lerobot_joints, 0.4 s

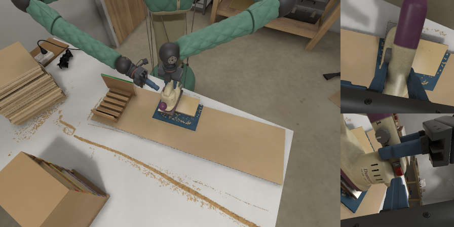R joints 93 54 -124 117 -61 -21 -128, 755 -123 972, 60 77 -22, 14 17 97, 0. L joints 90 23 -101 100 -93 80 -128, 735 -49 959, 0 0 -100, 43 90 0, 34. Torso joints 726. Base. Camera 1306 -76 1669, -49 1 -87, 8 100 -3
{"right_j1.pos": 92.6, "right_j2.pos": 54.2, "right_j3.pos": -123.6, "right_j4.pos": 117.2, "right_j5.pos": -60.9, "right_j6.pos": -20.7, "right_j7.pos": -128.3, "right_grip.pos": 0, "left_j1.pos": 89.7, "left_j2.pos": 23.4, "left_j3.pos": -100.6, "left_j4.pos": 100.4, "left_j5.pos": -92.5, "left_j6.pos": 79.5, "left_j7.pos": -127.9, "left_grip.pos": 31, "t1.pos": 726.4, "forward.pos": 0.0, "left.pos": 0.0, "turn_left.pos": 0.0}

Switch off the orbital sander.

{"right_j1.pos": 93.0, "right_j2.pos": 51.9, "right_j3.pos": -123.9, "right_j4.pos": 116.3, "right_j5.pos": -58.4, "right_j6.pos": -21.8, "right_j7.pos": -129.6, "right_grip.pos": 0, "left_j1.pos": 89.4, "left_j2.pos": 23.4, "left_j3.pos": -100.8, "left_j4.pos": 100.4, "left_j5.pos": -92.9, "left_j6.pos": 79.2, "left_j7.pos": -127.8, "left_grip.pos": 22, "t1.pos": 726.0, "forward.pos": -0.1, "left.pos": -0.1, "turn_left.pos": 0.0}
